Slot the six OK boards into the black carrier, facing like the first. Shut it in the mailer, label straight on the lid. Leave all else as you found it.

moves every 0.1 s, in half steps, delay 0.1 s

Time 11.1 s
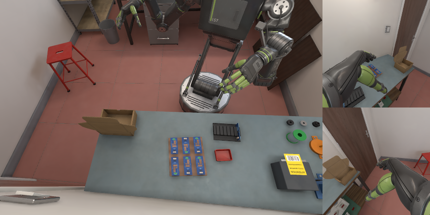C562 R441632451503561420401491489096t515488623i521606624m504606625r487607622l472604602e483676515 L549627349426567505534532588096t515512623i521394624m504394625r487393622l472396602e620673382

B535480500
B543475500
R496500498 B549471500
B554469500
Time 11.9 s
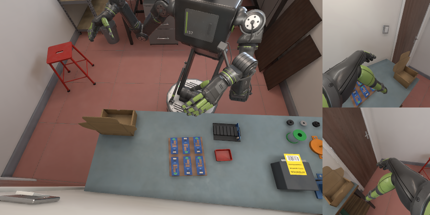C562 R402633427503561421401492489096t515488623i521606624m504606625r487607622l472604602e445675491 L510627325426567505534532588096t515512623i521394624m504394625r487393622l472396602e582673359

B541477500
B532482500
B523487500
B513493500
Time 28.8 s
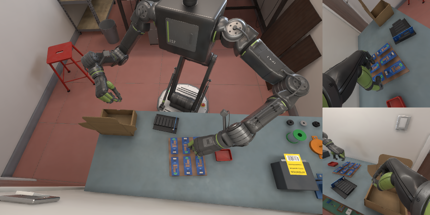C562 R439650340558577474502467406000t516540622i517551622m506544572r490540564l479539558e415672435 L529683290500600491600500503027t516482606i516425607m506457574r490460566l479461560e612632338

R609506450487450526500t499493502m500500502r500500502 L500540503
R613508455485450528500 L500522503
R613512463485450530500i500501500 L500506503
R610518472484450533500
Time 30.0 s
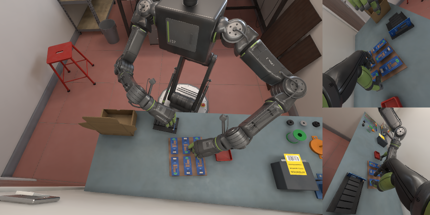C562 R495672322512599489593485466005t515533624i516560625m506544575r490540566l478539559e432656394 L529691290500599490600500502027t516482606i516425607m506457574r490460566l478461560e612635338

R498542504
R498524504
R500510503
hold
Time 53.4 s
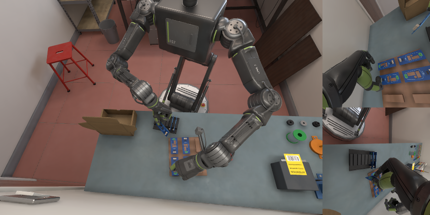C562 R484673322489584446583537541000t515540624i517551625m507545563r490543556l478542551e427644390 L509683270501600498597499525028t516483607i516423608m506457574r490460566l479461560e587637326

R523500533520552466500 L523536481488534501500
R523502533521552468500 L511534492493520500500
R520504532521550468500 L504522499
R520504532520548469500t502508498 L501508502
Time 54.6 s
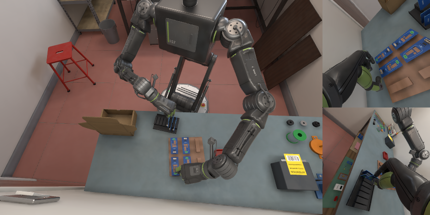C562 R495681336506598479595488472000t516540624i517551625m507545563r490543556l478542551e427665406 L514692265499600491600501502028t516483607i516423608m506457574r490460566l479461560e584641327

hold
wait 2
R500500503499506498500 L501512502498500501500
R502506503497510500500 L501528502497500502500
R502510503497512500500 L501534502
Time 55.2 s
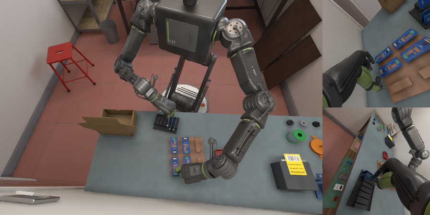C562 R495681336506597478595488471000t516540624i517551625m507545563r490543556l478542551e427665406 L514693265499600490600501502028t516483607i516423608m506457574r490460566l479461560e584641327

R500514503497512500500 L500530500e491508501
R498520504 L498520501
R500522503 L498510501
R500518503 L500504503
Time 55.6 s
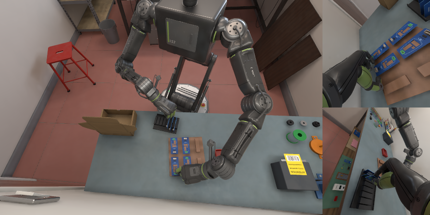C562 R495685336505597476592487464000t516540624i517551625m507545563r490543556l478542551e427668409 L514700265498599489600502502028t516483607i516423608m506457574r490460566l479461560e583643327

R500512503 L500500503
R498512501
R498514501
R498512501498500501500
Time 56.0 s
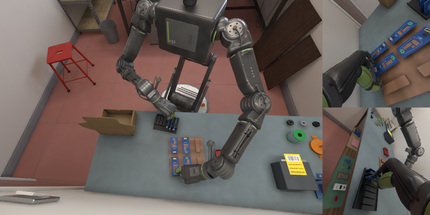C562 R495689336505597476592487464000t516540624i517551625m507545563r490543556l478542551e427669411 L514701265498599489600502502028t516483607i516423608m506457574r490460566l479461560e583644328

R498510501496500501500
R500510503491500501500
R501510504490500502500
R501508504488500504500
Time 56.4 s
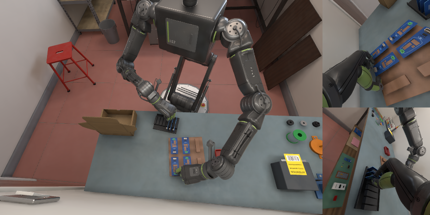C562 R495692336504596473592486464000t516540624i517551625m507545563r490543556l478542551e427671412 L514701265498599489600502502028t516483607i516423608m506457574r490460566l479461560e583644328

R499508506488500504500
R499508506491500501500
hold
hold
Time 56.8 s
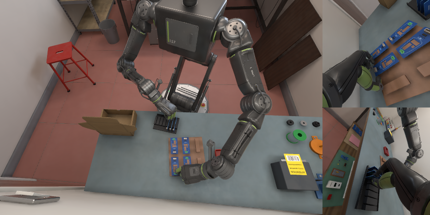C562 R495693336502594465593485465000t515540624i517551625m507545563r490543556l478542551e427672415 L514701265498599489600502502028t516483607i516423608m506457574r490460566l479461560e583644328

hold
Rt503508497i501491497
hold
hold
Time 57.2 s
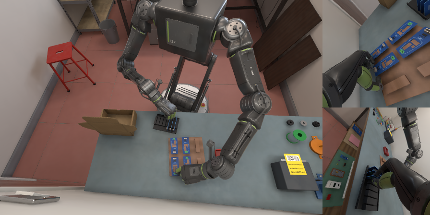C562 R495693336502594465593485465000t515540624i517552625m507545563r490543556l478542551e427673416 L514701265498599489600502502028t516483607i516423608m506457574r490460566l479461560e583644328

hold
hold
R498506504t502504499i501495498 Lt501490500i501511500
Rt500501500i500501500 L500498503t500497500i500503500l500500499
R495506503t500498500i500502500 Lt500498500i500503500l501500500
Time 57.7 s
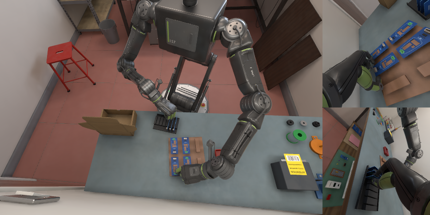C562 R495693336502594465593485465000t515540624i517552626m507545563r490543556l478542551e427673416 L514701265498599489600502502025t516481607i516426608m506457574r490460566l479461560e583644328

R493506505t500495500i499504500 Lt500503500i500501500
Rt501491501i499508500m500500502r500499502l500499501 Lt500499499i501505499m500500499r500500499l500500499
R497502502t501489501i499509499m500499505r500496504l501497503 Lt500497499i501506498m500500497r500500497l500500497
R497488502501500502500t501488502i498510500m500499504r500499505l501498505 Lt501495500i500503500m500500501r500501500l500500501
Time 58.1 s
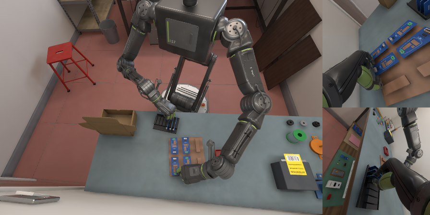C562 R494693336502594465593485465000t514540623i516555625m507545564r490543556l478542551e426673416 L514701265498599489600502502021t516480606i517430607m506457574r490460566l479461559e583644328

R498474501500498503500t501488502i498510501m500499506r500499503 Lt501498500m500500501r500500501l500500501
R495464496495486511500t500496501i499505501m500500505r500501504l500500502 Lt501497499i501503499m500500499r500500499l500500499
R487460492492474520500t500503500i500499500m500500505r500501503l500500503 L500496503t500497499m500500497
R481464487488462528500t500505500i500497500r500501503 L500488503t500497499i501505498m500500497r500500497l501500497
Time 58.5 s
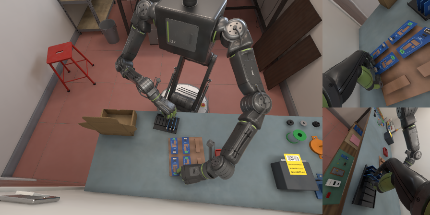C562 R493689336500593464595488470012t515527624i515565625m507543571r490541561l479539556e425670413 L514700265498599489600502502019t517478606i517431608m506457573r490460565l478461559e583644328

R474470484485454535500i500496500m499500502r500500502 L500474503m500500497l501499498
R472472485483450539500l500500502 L500450503
R472474485483448539500r500499501 L498428504r500499498
R472476485485450538500 L496416508502494499500
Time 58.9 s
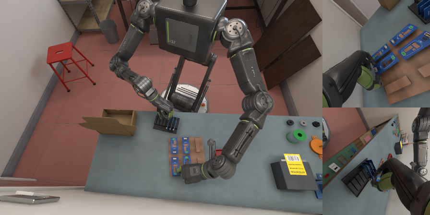C562 R488682332491587452599512503005t515532624i515561625m506543574r490541565l478539558e422658404 L514695265498599489600502502018t517477607i517431608m506457569r490460562l479460556e584642327

R471474483485450538500r500499501 L488416514504486499500
R470474485483450539500 L474444526512468499500
R470476485483450539500 L461474539517452500500e512484499
R471476483483450539500 L454488546520442501500
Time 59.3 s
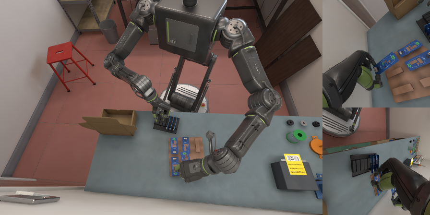C562 R482677327487577438583542535005t515532625i515561625m506543574r490540566l478539560e420648398 L511680268500600494599501515018t517477607i517431608m506457569r490459561l479460556e587636326

R471474483483450539500 L453492548522438500500
R469474483483448539500 L451496549522438500500
R467476484483448539500 L451498549522438500500
R467476484485450538500 L451496549523438501500
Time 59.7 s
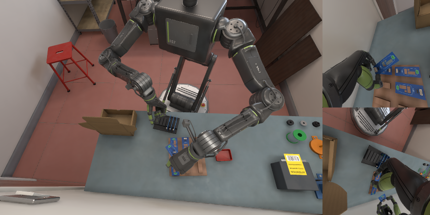C562 R475671322493565424548568555005t515532625i515561625m506543574r490540566l478539560e418638395 L501678278500600509582495557018t517477607i517431608m506457569r490459561l479460556e587634325

R469474483483450539500 L451496549523436501500
R469476480483450539500 L454496549522436500500
R472480481485454538500 L454496549522438500500
R481492472489466527500 L457496547520440501500
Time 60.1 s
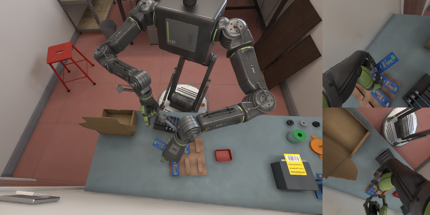C562 R469666318507555417504583555005t515532625i515561625m506543574r490540566l478539560e416631395 L491678289493597523547483586018t517477607i517431608m506457569r490459561l479460556e579635324

R492506464493478515500 L461498542519446499500e449498494
R500512468496490508500 L473498531514462500500e461498496
R502510479 L485498518507478500500
R503506491 L496498508
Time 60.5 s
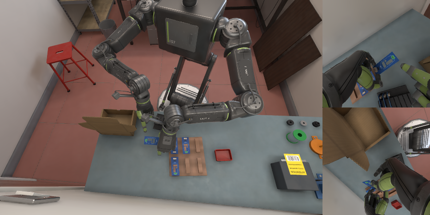C562 R466667310515552416482585549005t515532625i515561625m506543574r490540566l478539560e417629393 L482678298482594531511471595018t517477607i517431608m506457569r490459561l479460556e569636323

hold
L500496503500500500500
hold
hold
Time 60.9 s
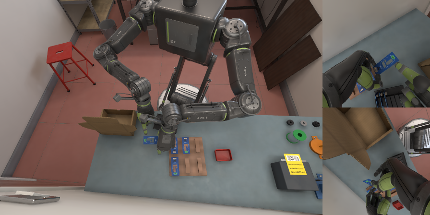C562 R467668309514552416482585549005t515532625i515561625m506543574r490540566l478539560e418629392 L482678299481593531508470595018t517477607i517431608m506457569r490459561l479460556e568636323

Lt498497499i501506498l500500499
hold
hold
R505500489499494498500
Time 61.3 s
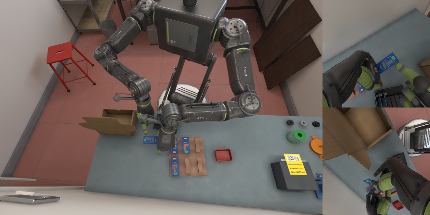C562 R467668309514552416482585549005t515532625i515561625m506543574r490540566l478539560e418629392 L481678299481593531508470595018t516477607i517431608m506457569r490459561l479460555e568636323

R511504478500490497500
R512508475500494497500
R507510478
R502506489
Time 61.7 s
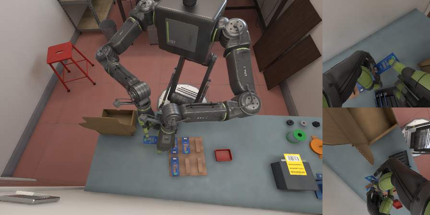C562 R469669304519551416481585548005t515532625i515561625m506543574r490540566l478539560e420630390 L481678299481593531508470595018t516477607i517431608m506457569r490459560l479460555e568636323

hold
hold
Rt500505500i501495500
hold
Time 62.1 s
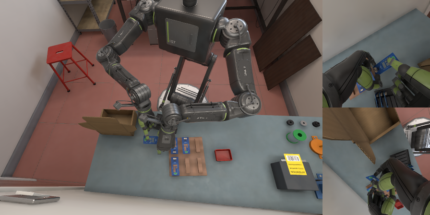C562 R469670303519551416481586548005t515533625i515561625m506543574r490540566l478539560e422630389 L481678299481593531508470595018t516477607i517431608m506457569r490459560l479460555e568636323

R501498502t500505500i501495500
Rt500505500i500495500
Rt500505500i500495500 L500498503
Rt500505500
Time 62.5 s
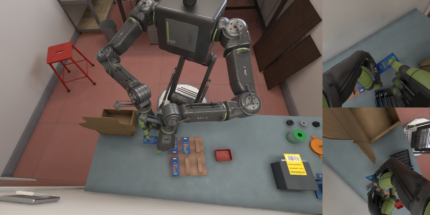C562 R469670303519551416481586548000t515539625i516554626m506543574r490540566l478539560e422630389 L482678299481593531508470595018t516477607i517431608m506457569r490459560l479460555e568636323

Rt500504498i501495498
Rt501508496i502491496m501500497r500500498l501500498
Rt501511495i502488495r500500497
Ri502489496m500500497r500500497l501501497
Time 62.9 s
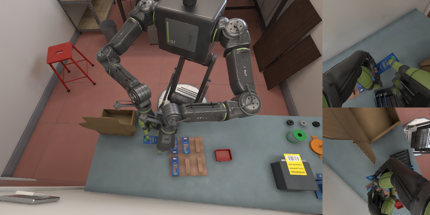C562 R469670303519551416481586548000t515540624i517552625m506543572r490540565l479539559e422630389 L481678299481593531508470595018t516477607i517431608m506457569r490459560l479460555e568636323

Rm500500497r500500497
Rm500500497r500500497l501500498
Rm500500497r500500497l500500498
Lt500498499i500504499
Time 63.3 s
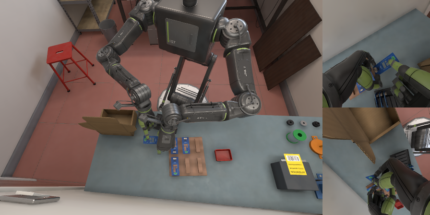C562 R469670303519551416481586548000t515541624i517552626m506544568r490540561l479540556e422630389 L481678299481593531508470595018t516477607i517431608m506457569r490459560l479460555e568636323

Rt501510497i501490496m500500497r500500497l500500498 Lt500499500i500501500
Lt500501500i500499500
Rt501509497i501491496m500500497r500501498l500501498 Lt499504500i500496500
Lt498506501i500494500
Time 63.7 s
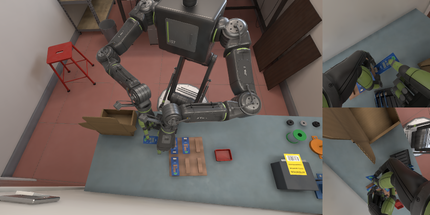C562 R469670303519551416481586548000t515540624i517552625m506544565r491540558l479540553e422630389 L481678299481593531508470595019t516478607i517430608m506457569r490459560l479460555e568636323

Rm500501498r499501499l500501498 Lt499506500i499493500m500500503r500500502l500500502
Rr499501499 Lt500503500m500500504l500501503
Rm500501499l500501499 Lt501501499m500500504l500501504
Rt502509497r500501499 Lr500500502
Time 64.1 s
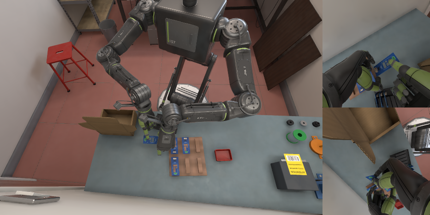C562 R469670303519551416481586548000t515541624i517553625m506545563r490542557l478541551e422630389 L481678299481593531508470595029t515484607i516423608m506457572r490459562l478460557e568636323

Lm500500502
Lr500500502
Lr500500502
L500496503
L502488499
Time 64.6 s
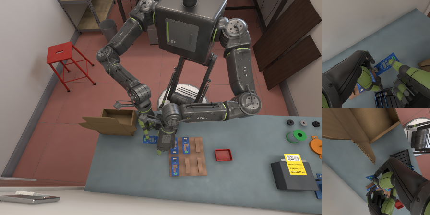C562 R469670303519551416481586548000t515541624i517552625m506545563r490542556l478542551e422630389 L481678299481593531508470595029t516484607i516423608m506457574r490459565l478461559e568636323

L507478495
L510474490497508500500
L515474490496518501500
L518490490488534501500
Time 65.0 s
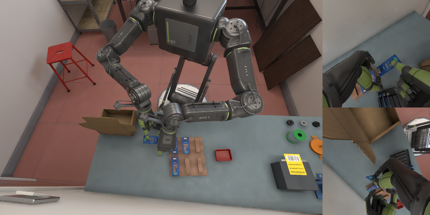C562 R469670303519551416481586548000t515541624i517552625m506545563r490542556l478542551e422630389 L483674297483594531512471595029t516484607i516423608m506457574r490459565l478461559e569634323

L519506492483548500500
R502498506500502497500 L518514495481556501500
R504498509503508493500 L518516495480558502500
R510500518510524483500 L518516495480560502500
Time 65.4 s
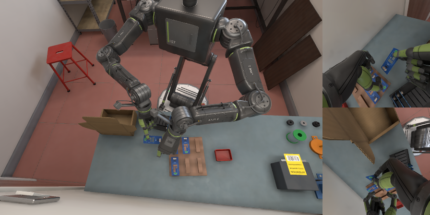C562 R469670303519551416483586549000t515541624i517552625m506545563r490542556l478542551e422630389 L487675295492597524546482587029t516484607i516423608m506457574r490459566l478461559e576635323

R519500528516538474500 L518516495480560502500e535500508
R523500533520546469500 L520516493478560500500
R522502536520548466500 L521516495478558500500
R521502534520550466500 L519518496481558501500
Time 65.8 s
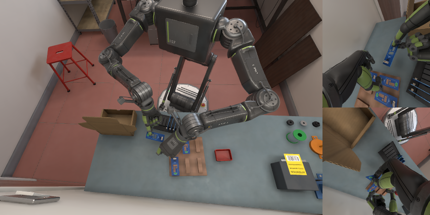C562 R473671309505560420516579560000t515541624i517552625m506545563r490542556l478542551e423633389 L492680292499599511580494559029t516484607i516423608m506457574r490459566l478461559e584635325

R521500534520550466500 L518518495481560501500
R523500533520550466500 L520518493478560500500
R524502534521550463500 L521520495481556501500
R521500534521550463500 L513530498486540500500
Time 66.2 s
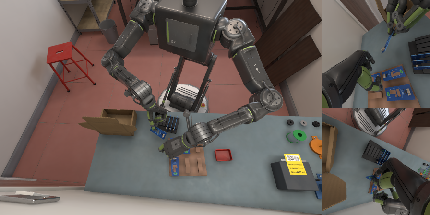C562 R478672316493572431557560556000t515541624i517552625m506545563r490542556l478542551e424638390 L497684290500600496598501519029t516484607i516423608m506457574r490459566l478461559e588637327

R518500533522552465500 L507538500490524500500
R518502533520550466500 L504530502496512501500
R518502533520550466500 L501516502
R520500532520550466500
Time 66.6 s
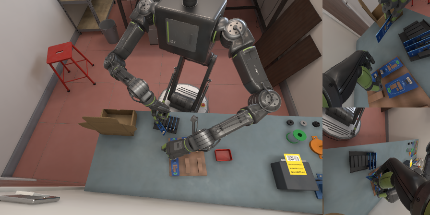C562 R482673324490584446588533535000t515541624i517552625m506545563r490542556l478542551e423644393 L498691289498600491600502502029t516484607i516423608m506457574r490459566l478461559e589640328

R520500532520550466500
R517502532519552465500e487534534 L500498503
R516504533521552463500
R516504533520548466500
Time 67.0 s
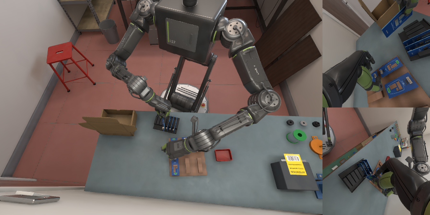C562 R487674331496593463600504501000t515541624i517552625m506545563r490542556l478542551e421652399 L498692289498600491600502503029t516484607i516423608m506457574r490459566l478461559e589641328

R516506530518544470500
R512518524514534478500
R506530515508520487500
R501528509503508493500
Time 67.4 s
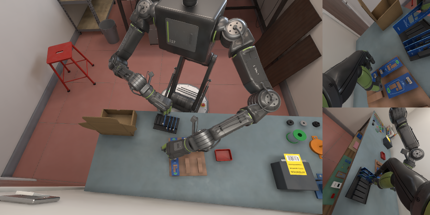C562 R490677337506597475595486472000t515541624i517552625m506545563r490542556l478542551e420660408 L498692289498600491600502503029t516484607i516423608m506457574r490459566l478461559e589641328

R501520504
R500510503500500500500
hold
hold
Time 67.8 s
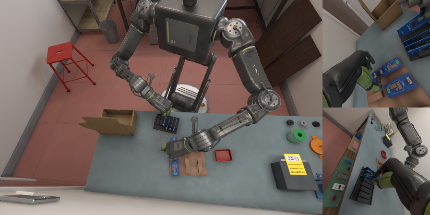C562 R491681338508597475594485469000t515541624i517552625m506545563r490542556l478542551e421663410 L498692289498600491600502503029t516484607i516423608m506457574r490459566l478461559e589641328

R498498501
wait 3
R501502502501500502500 L500512503497500500500
R502510503 L500528503496502498500
R502518503501500502500 L500534503
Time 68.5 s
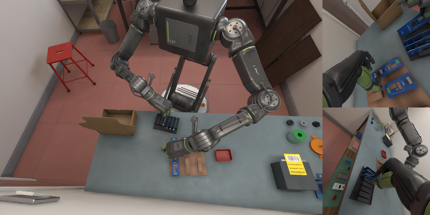C562 R491682337507597476594485469000t515541624i517552625m506545563r490542556l478542551e421663410 L498693289498600490600502503029t516484607i516423608m506457574r490459566l478461559e589641328

R500522503 L498530501
R500520503 L500522503
R500516503 L501512502
R500514503
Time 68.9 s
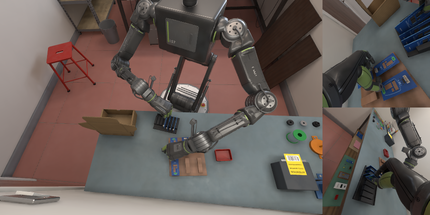C562 R491686337507597477594486469000t515541624i517552625m506545563r490542556l478542551e422665411 L498700289499599490600501502029t516484607i516423608m506457574r490459566l478461559e588644329

R498514501 L500498503
R498514501498500501500
R498512501497500502500
R498510501494500502500
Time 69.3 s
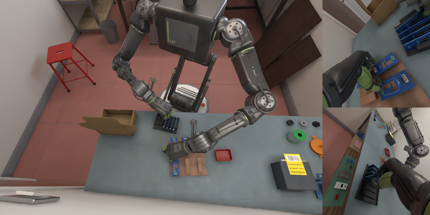C562 R491690337506597476594486469000t515541624i517552625m506545563r490542556l478542551e422666412 L498701289499599490600501502029t516484607i516423608m506457574r490459566l478461559e588644329

R500510503490500502500
R501510504488500504500
R500510507488500504500
R499506506490500502500
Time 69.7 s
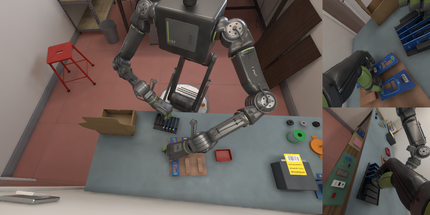C562 R491693337504595470594486470000t515541624i517552625m506545563r490542556l478542551e422668415 L498701289499599490600501502029t516484607i516423608m506457574r490459566l478461559e588644329

R501506504
R500506503
hold
hold
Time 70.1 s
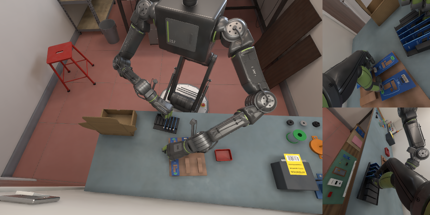C562 R491693337503594465595486471000t515541624i516553625m506545563r490542556l478542551e422669417 L498701289499599489600501502029t516484607i516423608m506457574r490459566l478461559e588644329

hold
hold
Rt501504499i501496499 Lt502489500i501511500
R498506504t500499500i500499500 L498500501t501498500i500503499m500500499
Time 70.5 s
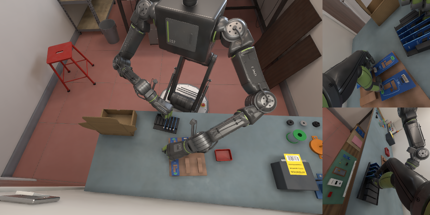C562 R491693337503594465595486471000t515541624i516553625m506545563r490542556l478542551e422669417 L498701289499599490600501502029t516484607i516423608m506457574r490459566l478461559e588644329

R495506503t500498500i500502500 Lt500498500i500504500m500499500
R493504505t500495500i499503499 Lt499503500i500501500
Rt500492500i499506499m500500502r500499502l500499501 Lt500499499i501505499m500500499r500500499
R497500502t501490501i499507499m500500504r500497503l500500503 Lt500497499i501506498m500500497r500500497l501500497
